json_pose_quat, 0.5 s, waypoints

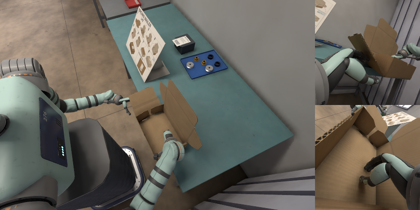R 448 -58 794, 8 -1 -100, 27 96 2, 23, tips 13 24 103, 17 58 104, 4 60 105. L 340 185 801, 17 -97 -18, -92 -9 -39, 56, tips 13 -5 104, 18 -73 106, 3 -74 105. Base. Camera 323 -265 1589, 17 47 -87, 92 -39 -3
{"right": {"position": [0.448, -0.058, 0.794], "rotation": [0.040, 0.135, 0.990, 0.003], "gripper": 0.023, "thumb": [0.013, 0.024, 0.103], "index": [0.017, 0.058, 0.104], "middle": [0.004, 0.060, 0.105]}, "left": {"position": [0.340, 0.185, 0.801], "rotation": [0.303, 0.478, -0.602, 0.563], "gripper": 0.056, "thumb": [0.013, -0.005, 0.104], "index": [0.018, -0.073, 0.106], "middle": [0.003, -0.074, 0.105]}, "base": [0.000, 0.000, 0.000]}

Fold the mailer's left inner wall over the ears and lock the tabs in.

{"right": {"position": [0.447, -0.060, 0.788], "rotation": [0.038, 0.134, 0.990, -0.002], "gripper": 0.029, "thumb": [0.013, 0.019, 0.104], "index": [0.018, 0.060, 0.105], "middle": [0.004, 0.059, 0.105]}, "left": {"position": [0.357, 0.198, 0.823], "rotation": [0.246, 0.391, -0.714, 0.526], "gripper": 0.058, "thumb": [0.013, -0.005, 0.105], "index": [0.018, -0.077, 0.105], "middle": [0.003, -0.073, 0.105]}}
